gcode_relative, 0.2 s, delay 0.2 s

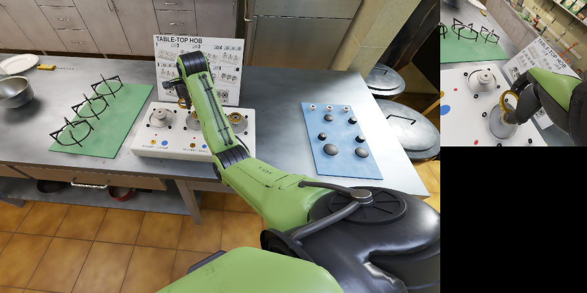R 673 -156 192, 0 0 -100, 100 0 0, 50, tips 14 14 124, 24 80 125, 6 79 125, -10 43 55. Base. Head -26 54. Camera 117 -33 672, 52 -25 -81, -44 -90 0

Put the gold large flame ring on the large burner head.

G91 G1 X0.0 Y0.0 Z0.0 A0.0 B0.0 C0.0 S35.5
M100 (base) 23.7 0.6 3.0
